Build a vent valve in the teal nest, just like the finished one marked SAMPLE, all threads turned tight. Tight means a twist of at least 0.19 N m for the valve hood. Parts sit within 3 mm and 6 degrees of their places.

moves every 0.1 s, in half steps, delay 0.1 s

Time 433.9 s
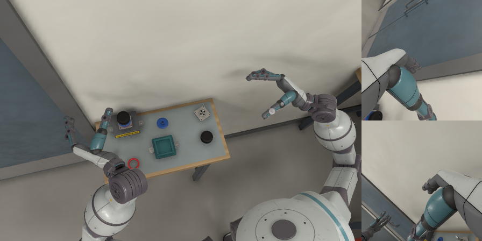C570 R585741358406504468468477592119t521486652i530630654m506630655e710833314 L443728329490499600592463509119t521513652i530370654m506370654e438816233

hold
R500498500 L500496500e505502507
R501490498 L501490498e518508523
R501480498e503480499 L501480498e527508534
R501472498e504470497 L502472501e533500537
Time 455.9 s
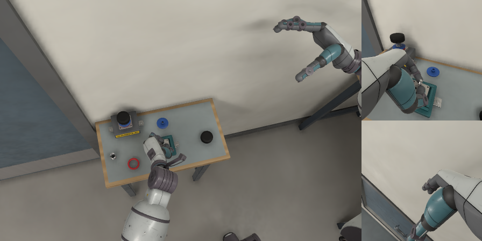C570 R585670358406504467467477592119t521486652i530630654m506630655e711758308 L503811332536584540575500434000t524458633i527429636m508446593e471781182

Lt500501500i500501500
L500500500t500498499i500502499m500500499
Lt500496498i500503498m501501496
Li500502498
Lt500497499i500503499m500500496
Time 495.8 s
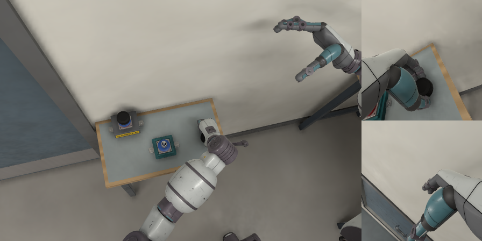C570 R585670358406504467467477592119t521486652i530630654m506630655e711758308 L549818343500600500536500407047t521478653i534411655m509411654e484780230

Lt501482497i499508498m500506498
Lt501482497i499510498m500508498
Lt501483497
hold
Li499510498
L498496499
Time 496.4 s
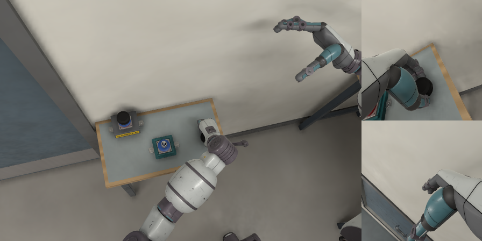C570 R585670358406504467467477592119t521486652i530630654m506630655e711758308 L549818343500600500536500407044t521476653i534411655m509411654e484780229

L496486498
L488472498500498500500
L468458492500492500500e479482501
L448450487499482502500
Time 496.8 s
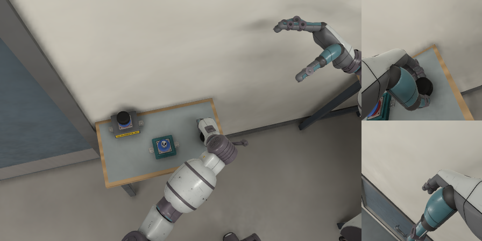C570 R585670358406504467468477592119t521486652i530630654m506630655e711758308 L547814342500600500537500407044t521476653i534411655m509411654e483779230

L434448484499472502500
L430456484498466499500
L430462484498464499500e484492492
L430466484499464502500
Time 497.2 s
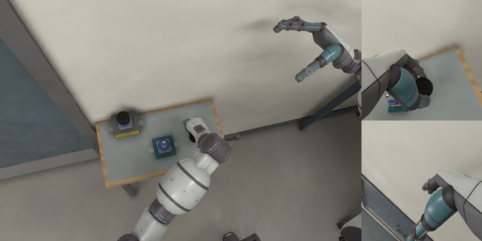C570 R585670358406504467467477592119t521486652i530630654m506630655e711758308 L533804339500600500555500416044t521476653i534411655m509411654e479777228

L428468483499464502500
L426472482499464502500
L420476481499464502500e484492487
L415482481499468502500e480488483
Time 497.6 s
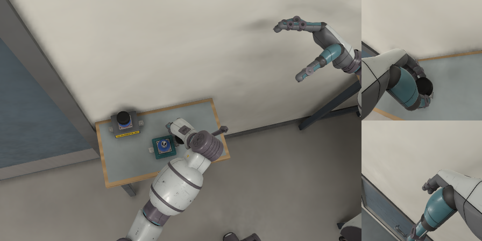C570 R585670358406504467468477592119t521486652i530630654m506630655e711758308 L518797335500600500574500433044t521476653i534411655m509411654e476776225

L423492483499478502500e476488476
L440502485
L464510490500496500500
L484510496
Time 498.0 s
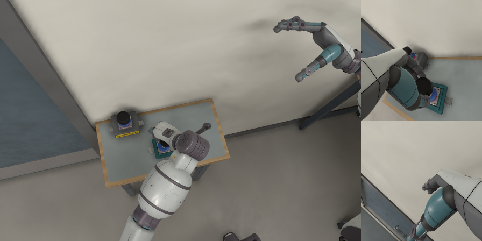C570 R585670358406504468467477592119t521486652i530630654m506630655e711758307 L503796332500600500583500444044t521476653i534411655m509411654e472774220

L496508498
L500502500499500502500
L500500500
hold
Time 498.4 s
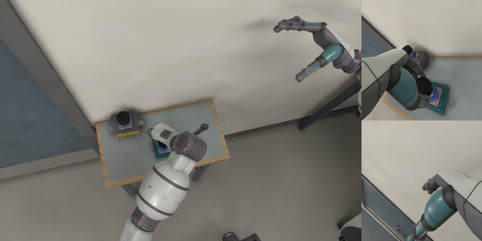C570 R585670358406504468468477592119t521486652i530630654m506630655e711758308 L502797331500600500583500444044t521476653i534411655m509411654e471774219

hold
L499502497
L500504496
L502506496
L501510498
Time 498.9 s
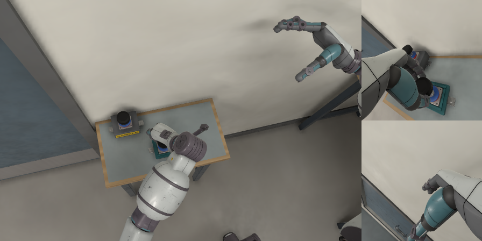C570 R585670358406504467467477592119t521486652i530630654m506630655e711758308 L502798331500600499583500444044t521476653i534411655m509411654e471774218

L500512500
L500512500501500498500
L500510500
L500510500
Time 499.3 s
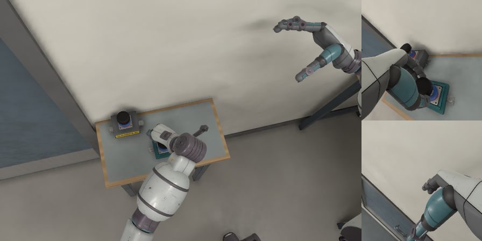C570 R585670358406504468468477592119t521486652i530630654m506630655e711758307 L502800331500600500583500444044t521476653i534411655m509411654e471775217

L500510500
hold
L500500500
hold
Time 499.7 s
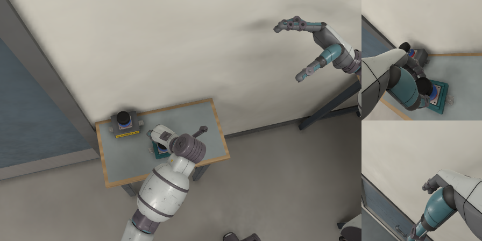C570 R585670358406504468468477592119t521486652i530630654m506630655e711758308 L502802331500600500583500444044t521476653i534411655m509412654e472775217

hold
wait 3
L500500500500508500500
L498500499500544500500
L498500499500584500500
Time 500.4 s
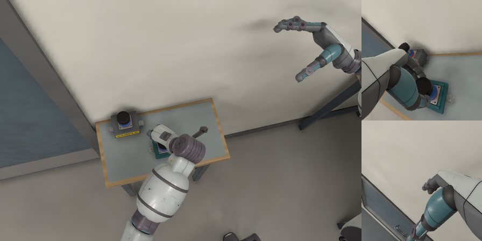C570 R585670358406504467468477592119t521486652i530630654m506630655e711758307 L502802331500600500580500440044t521476653i534411655m509412654e471775216

L498500499502606501500t502483497e419434426
L496500498501608498500
L496500498502600496500
L497500501502592496500
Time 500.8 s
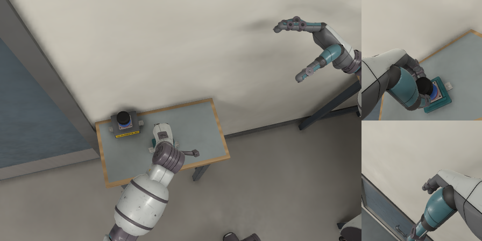C570 R585670358405504468468477592119t521486652i530630654m506630655e711758307 L502802331499600499518499402044t523476653i534411655m509412654e457763204

L497500501501586498500
L497500501501582498500
L497500501499580497500e476450521
L497500501499578497500
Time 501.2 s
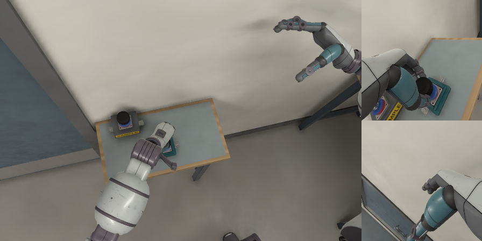C570 R585670358406504468468477592119t521486652i530630654m506630655e711758308 L502802331499600500458500409044t523476653i534411655m509412654e449752202

L497500501499578497500
L497502501498580499500
L497502501497586501500
L500502500497594501500e521488585
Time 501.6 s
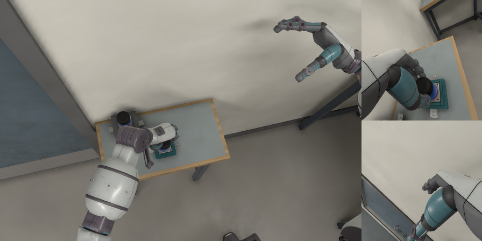C570 R585670358405504468468477592119t521486652i530630654m506630655e711758307 L502802331500600501415500447044t523475653i534411655m509412654e448746211

L500502500497602501500
L499502502497608501500t499485497i499510498m500506498
L499502502496610503500t500493499i499504499m500503499
L500502500496608503500t501500500i500499500m500500501e544470606
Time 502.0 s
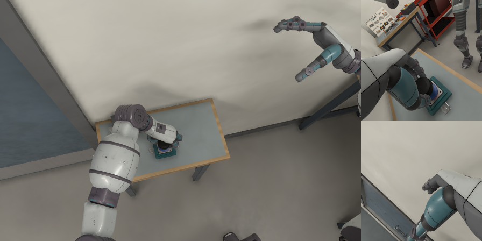C570 R585670358406504468467477592119t521486652i530630654m506630655e711758308 L502802331501600502402501519044t522475653i534411655m509411654e454744229

L500502500496578503500t501501500m500499500
L500500500498536504500i500499500
L498502499t500501500
L498500499499500502500t500502500i500498500m500498500
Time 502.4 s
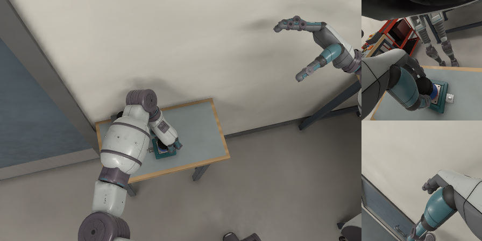C570 R585670359406504467467477592119t521486652i530630654m506630655e711758307 L502802331500600501420500560047t523477653i534409655m509410654e460740244

L498500499500468500500t500506500i500495500m500494500
L499502502500426500500t499504500i500494500m500493500
L496500498500398500500t499502500i500497500m500495500e459522406
L497498496501390498500m500499500
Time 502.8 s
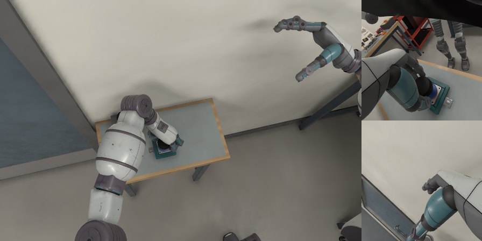C570 R585670359406504467468477592119t521486652i530630654m506630655e711758307 L502802332499600500405499530057t523481653i534404655m509404654e457742238

L497496496504392497500t499499500
L499500497504398497500e465508398
L500498500504402497500
L502498501504408497500e483512419
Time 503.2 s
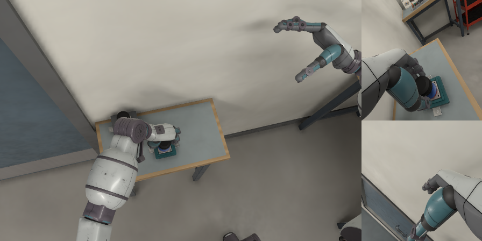C570 R585670358406504467468477592119t521486652i530630654m506630655e711758307 L502802331498600499411498455056t522481653i534404655m509404654e449745218

L503500499504412497500e508552428
L504500497504414497500e536588435
L504500497503416499500e545590449
L500496500504414502500
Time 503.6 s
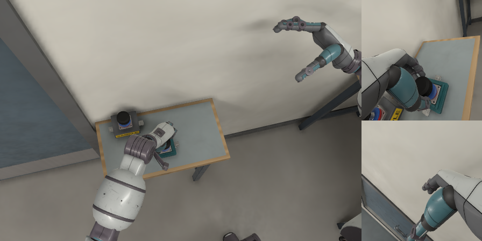C570 R585670358406504467467477592119t521486652i530630654m506630655e711758307 L502802331500600499455499411056t522480653i534404655m509404654e451754204

L502498501504412502500
L503502499502408501500
L503500499502400501500
L502500501501394503500
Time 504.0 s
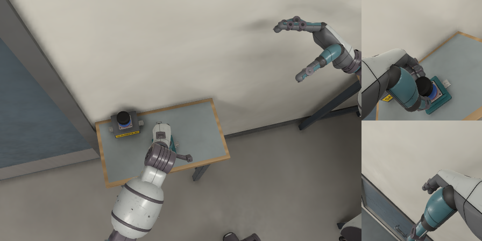C570 R585670358406504467467477592119t521486652i530630654m506630655e711758308 L502802331501600499519499402056t522480653i534404655m509404654e459767200

L504498502501392503500
L504498502499398502500t500498500i500502500m500501500e577546578
L504500500498434504500t500495500i500505500m500505500
L502502501499474506500i500505500e515502528
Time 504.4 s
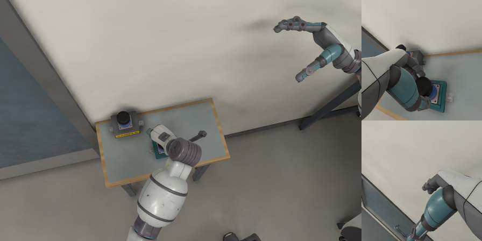C570 R585670359406504468468477592119t521486652i530630654m506630655e711758308 L502802331501600501582499442053t522479653i534406655m509405654e478781214

L499504497498494504500t500496500i500505500m500505500
L498500499t500496500i500505500m500505500
Lt500497500i499501500m500501500
Lt500491498i499504499m500502499
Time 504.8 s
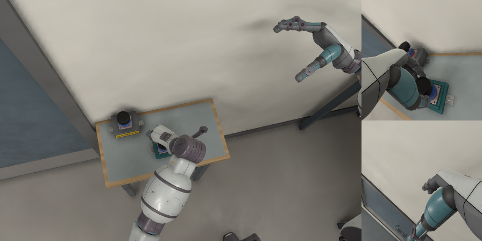C570 R585670358406504467467477592119t521486652i530630654m506630655e711758307 L502802331500600500583500444046t522476653i534409655m509410654e478781215

L500500500500508500500t501485497i499506498m500505498
L498502499500544500500t501484497i499507498m500506498
L498502499500584500500t501484497i499509498m500508498e425452436
L496502498500606500500i499509499
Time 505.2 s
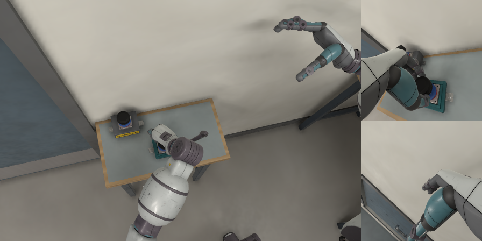C570 R585670359406504467468477592119t521486652i530630654m506630655e711758307 L503803331499600500570500428044t522474653i534409654m508410654e475780213

L496502500501608498500
L496502500500602496500
L497502501500596496500
L497502501499590497500
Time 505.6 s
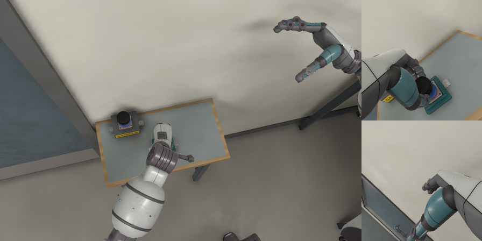C570 R585670358405504468468477592119t521486652i530630654m506630655e711758307 L502803331498600500492500400044t523474653i534410654m508411654e456762201

L496502500499586497500
L497502501499584497500
L497502501499584497500
L497502501498584499500
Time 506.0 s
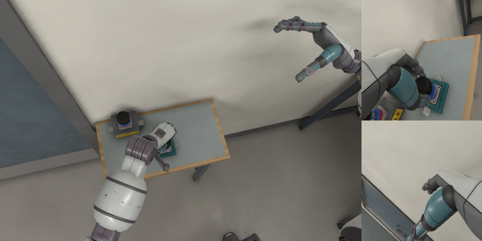C570 R585670358406504468468477592119t521486652i530630654m506630655e711758307 L502803331499600501442500419044t523474653i534410654m508411654e451755203

L497504501498588499500
L497504501497596501500
L499504502497604501500
L499504502496608503500t499485497
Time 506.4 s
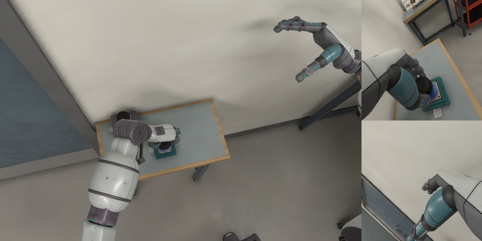C570 R585670358406504468468477592119t521486652i530630654m506630655e711758307 L502803331500600502404500472044t523474653i534409655m508410654e452752216

L500504500496610503500t499491498i499506499m500504499
L500504500496610503500t500498500i500501500m500501500
L500502500496594503500t501500500i500499500m500499500e534468590
L499500502496552503500t501500500i500499500
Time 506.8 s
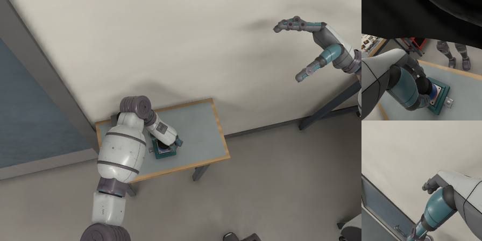C570 R585670358406504467467477592119t521486652i530630654m506630655e711758307 L502803331502600501416501554046t522476653i534409655m508410654e461746241

L499498502498500504500t501500500i500499500m500499500
L498498499498446504500t500501500i500499500m500499500
L499498497499408502500t500504500i500496500m500495500
L499500497501392498500t500504500i500495500m500495500e459526397
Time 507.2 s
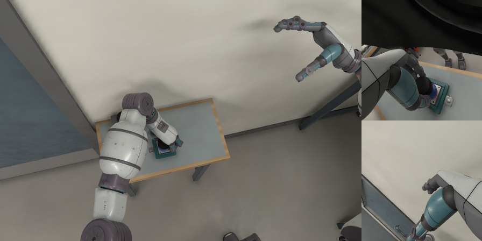C570 R585670359406504467467477592119t521486652i530630654m506630655e711758307 L502802331499600500407499537049t522477653i534407655m508408654e461746240

L498500499504390497500i500497500
L498498499504394497500m500499500
L499496497504400497500t499501500i500501500m501500500
L501498498504404497500
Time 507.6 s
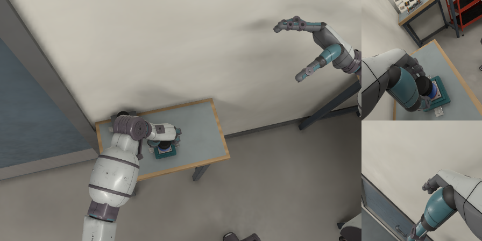C570 R585670358406504467468477592119t521486652i530630654m506630655e711758308 L502802331499600499408499461056t522480653i534403655m508404654e453751219

L503500499504408497500e508542423
L503500499504410497500e533572436
L502500496503412499500e537570450
L501500498502412501500
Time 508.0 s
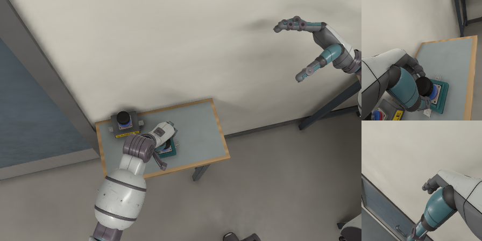C570 R585670358406504468468477592119t521486652i530630654m506630655e711758307 L502802331500600499452499412056t522480653i534404655m509404654e454759204

L502498501502408501500
L504500500502406501500
L504502500501400503500
L504500502501394503500
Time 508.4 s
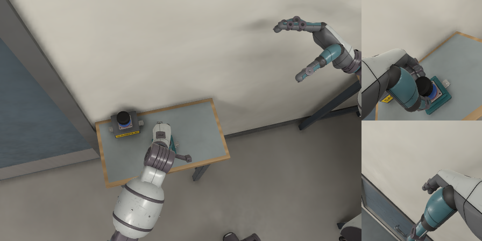C570 R585670358406504467467477592119t521486652i530630654m506630655e711758308 L502802331501600499517499401056t522480653i534404655m509404654e462771200

L504500502501390503500
L503500499501394503500t500499500i500502500m500501500
L504502500500430504500t500495500i500505500m500504500
L503504499498472504500i500505500
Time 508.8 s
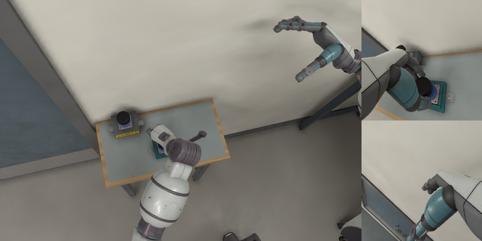C570 R585670358406504467467477592119t521486652i530630654m506630655e711758308 L502802331502600501580499439055t522480653i534405655m509404654e481785211

L498502499498494504500t500495500i500505500m500504500
Lt500496500i500505500m500499500
L500500500t500499500i500501500m500500501
Lt500493499i499503499m500503499
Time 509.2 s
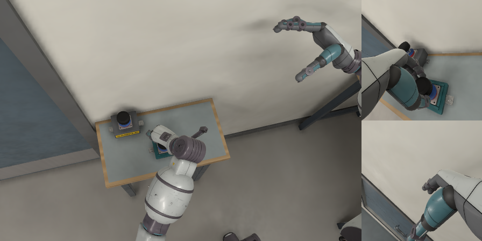C570 R585670358406504467467477592119t521486652i530630654m506630655e711758308 L502803331500600501583500444047t522476653i534410655m509407654e484787214

Lt500487498i499506499m500507499
Lt501484497i499508498m499507498
L498500499500522500500t501483497i499509498m499508498e474486484
L498502499500564500500i499509498
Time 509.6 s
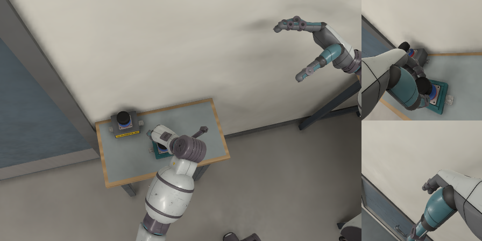C570 R585670358406504467468477592119t521486652i530630654m506630655e711758308 L503803331500600500582500443044t521474653i534410654m509409654e484787214

L498502499500598500500
L496502498501612498500i499509499e404432430
L496502498501610498500
L496502500501602498500
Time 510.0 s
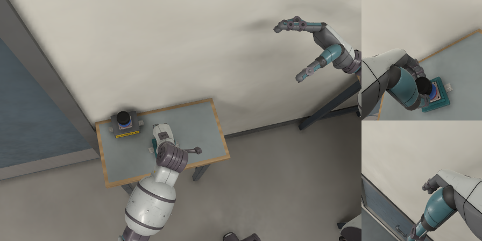C570 R585670358406504468468477592119t521486652i530630654m506630655e711758307 L502803331499600499527500404044t522474653i534410654m508410654e469777204

L497504501502594496500
L496504500500590496500
L496504500499588497500
L496504503499588497500
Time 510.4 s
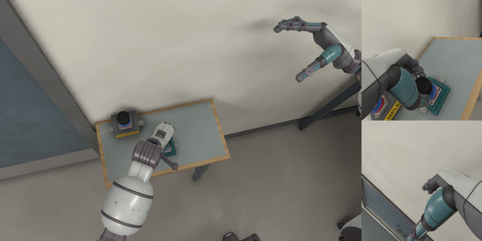C570 R585670358405504468468477592119t521486652i530630654m506630655e711758307 L502803331499600500460499408044t522474653i534410655m508410654e456763201

L496504503499590497500
L496504503498592499500
L499504502498596499500
L499504502497604501500t500486497i499509498m501505499
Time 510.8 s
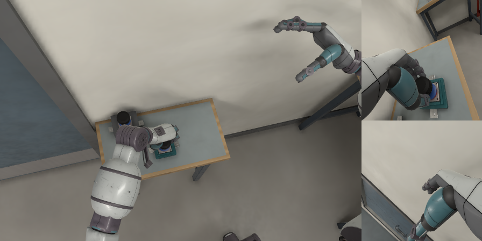C570 R585670358406504468468477592119t521486652i530630654m506630655e711758308 L502803331500600501408500461043t522474653i534410655m508410654e455756215

L499504502497610501500t500494499i499504499m500502499
L499504502497612501500t501500500i500499500m500501500
L501502503497582501500t500501500m499500500
L502500501m500499500
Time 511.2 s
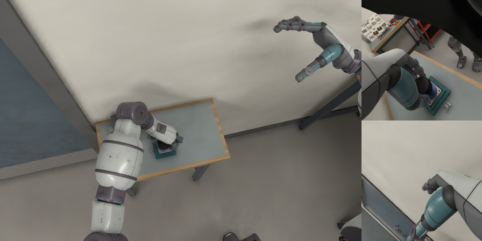C570 R585670358406504467467477592119t521486652i530630654m506630655e711758308 L502803331501600501404500527046t522475653i534408655m508409654e459752232

L500498500499476502500t499501500i500499500
L499498497499424502500t499502500i500498500m500498500
L497498496500396500500t500505500i500495500m500496500
L497498496501390498500t500505500i500495500m501496500e468520389
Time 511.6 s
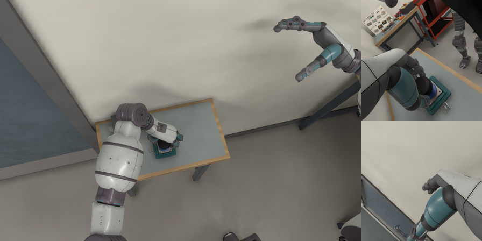C570 R585670359406504467467477592119t521486652i530630654m506630655e711758308 L502803331499600499400499500050t521477653i534406655m508407654e459753230

L498498499504394497500t500503500i500497500m501496501
L500498500504402497500i499500500m501499501
L503500499504408497500e504538423
L503498499503410499500i500501500e538576436
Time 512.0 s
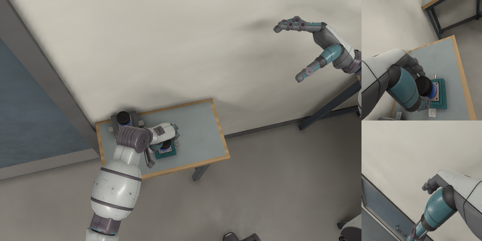C570 R585670358406504468468477592119t521486652i530630654m506630655e711758307 L502802331500600499427499432057t521481653i534403655m509403655e454756210

L503500499503410499500t500499500e554584449
L501500498502408501500
L502496501504406502500
L503502499504402502500
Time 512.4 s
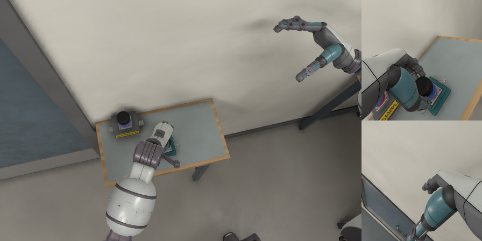C570 R585669358406504467468477592119t521486652i530630654m506630655e711758308 L502802331501600499484499401056t521480653i534404655m509404655e462770200

L504502500501396503500
L502500501501390503500
L504498502501386503500
L504500500498398504500t500498500i500503500m500503500
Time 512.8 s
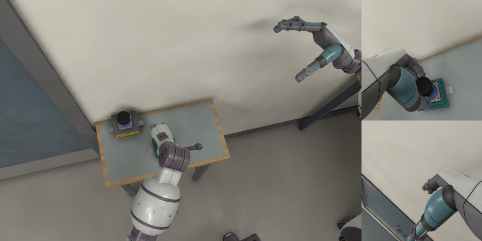C570 R585670358406504467467477592119t521486652i530630654m506630655e711758307 L502802331502600501557499418056t521480653i534404655m509404655e477784204

L504500502498440504500t500495500i500506500m500506500
L502504501
Lt500496500i500506500m500506500
L499502497499500502500t500496500i500502500m500501500
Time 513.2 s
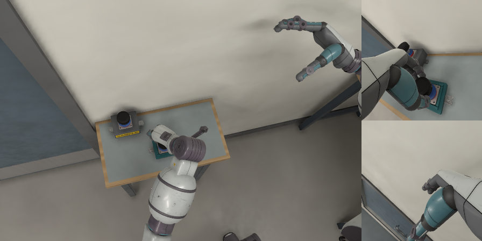C570 R585670359406504467467477592119t521486652i530630654m506630655e711758307 L503803331501600500583500444047t522476653i534409655m509409655e491791214

Li499502500m500502499
L500502500t500490498i499505499m500505498
L500502500500512500500t501485497i499508498m499508497
L498502499500554500500t501485497e443476459
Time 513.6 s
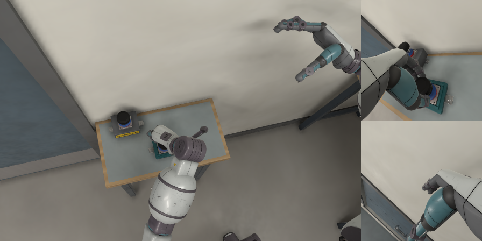C570 R585670358406504468468477592119t521486652i530630654m506630655e711758307 L503803331500600500582500443045t522475653i534410655m509410654e491791214

L498502499500594500500t501484497i499509498m500509498
L496502498500612500500
L496502498501612498500
L496504498500606496500t500484497
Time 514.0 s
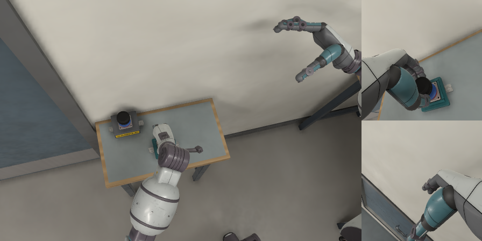C570 R585670358406504468468477592119t521486652i530630654m506630655e711758308 L502803331498600499530500405043t523474653i534411654m509410654e475783204

L496504500500602496500
L496504500499596497500
L496504500499592497500
L497504501499592497500
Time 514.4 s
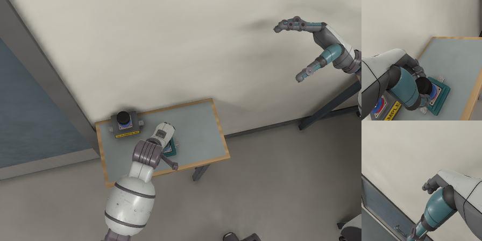C570 R585670358405504468468477592119t521486652i530630654m506630655e711758307 L502803331498600500459499409043t523474653i534410654m509410654e460769201

L496504503499594497500
L496504503498596499500
L497504501497602501500
L499504502497610501500t499488498i499507499m500507498
